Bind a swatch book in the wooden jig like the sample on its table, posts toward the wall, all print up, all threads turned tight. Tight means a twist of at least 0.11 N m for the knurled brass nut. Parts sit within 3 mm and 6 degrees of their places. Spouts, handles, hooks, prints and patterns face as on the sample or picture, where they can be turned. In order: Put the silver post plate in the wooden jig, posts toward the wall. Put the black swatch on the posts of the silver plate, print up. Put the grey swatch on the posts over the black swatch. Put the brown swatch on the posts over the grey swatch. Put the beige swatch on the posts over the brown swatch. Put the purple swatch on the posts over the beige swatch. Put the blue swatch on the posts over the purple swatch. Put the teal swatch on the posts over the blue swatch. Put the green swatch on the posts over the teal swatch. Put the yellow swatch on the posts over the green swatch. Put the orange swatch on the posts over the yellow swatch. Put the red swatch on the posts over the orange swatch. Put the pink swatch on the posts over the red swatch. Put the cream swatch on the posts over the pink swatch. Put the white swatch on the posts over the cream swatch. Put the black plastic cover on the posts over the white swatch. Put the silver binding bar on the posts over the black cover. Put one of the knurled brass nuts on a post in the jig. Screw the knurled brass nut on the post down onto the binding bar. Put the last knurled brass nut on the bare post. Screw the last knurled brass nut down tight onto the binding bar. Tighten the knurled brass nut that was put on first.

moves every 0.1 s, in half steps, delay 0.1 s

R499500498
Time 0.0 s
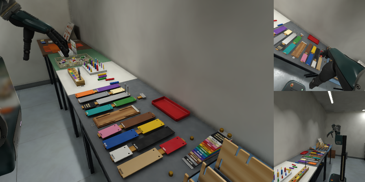C529 R424542386500600500590501544096t515488623i521606624m504606625r487607622l472604602e459474317

B500501500
B500505500
B501511501
B501518502
B501524503
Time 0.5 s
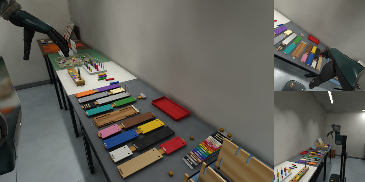C529 R424542387499600500590501544096t515488623i521606624m504606625r487607622l472604602e458474318

B501530503
B502535503
R496500501 B503539503
B503544504
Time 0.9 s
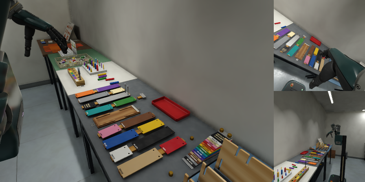C529 R419542398499600500589501545096t515488623i521606624m504606625r487607622l472604602e453474329

B503548504
B502552505
B502556505
B503559506
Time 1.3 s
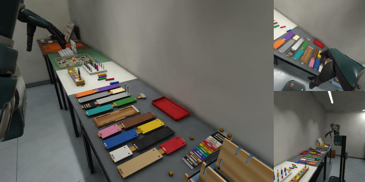C529 R412542413499600500589501546096t515488623i521606624m504606625r487607622l472604602e446474347

B503562506
B503564506
B503566506
B504567506
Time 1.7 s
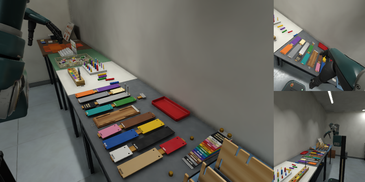C529 R399542439499600500588501547096t515488623i521606624m504606625r487607622l472604602e435474371

B504567506
B504567506
B503567506
B503567506
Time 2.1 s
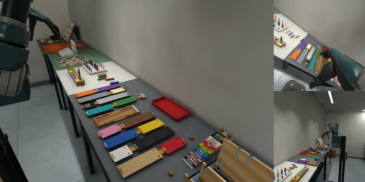C529 R385542464499600499587501549096t515488623i521606624m504606625r487607622l472604602e423474397

B503565506
B504563506
B503560506
B503558505
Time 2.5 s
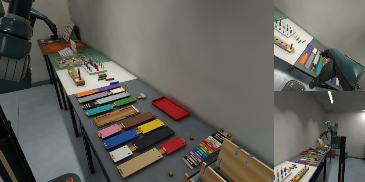C529 R372542488500600499586501550096t515488623i521606624m504606625r487607622l472604602e411474421

B503554505
B503551504
B502546504
B502542504
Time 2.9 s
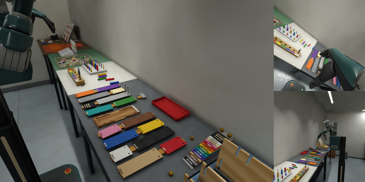C529 R360542509500600499586501552096t515488623i521606624m504606625r487607622l472604602e401474442

B502536504
B502531503
B501526502
B501521502
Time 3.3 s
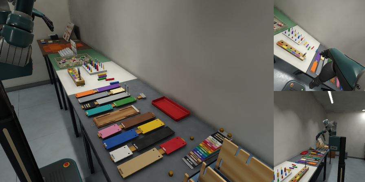C529 R352542522500600499585501552096t515488623i521606624m504606625r487607622l472604602e393474456

B501515501
B501509501
hold
hold
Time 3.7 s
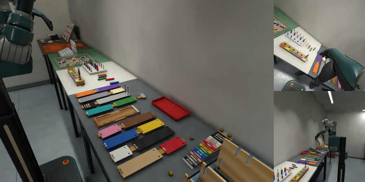C529 R349542528500600499585501553096t515488623i521606624m504606625r487607622l472604602e390474463

hold
hold
hold
hold
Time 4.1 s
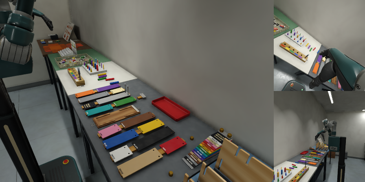C529 R349542528499600499585501553096t515488623i521606624m504606625r487607622l472604602e390474463

R498500501
R499498503503498501500
R501496512506494501500
R502492521508488502500
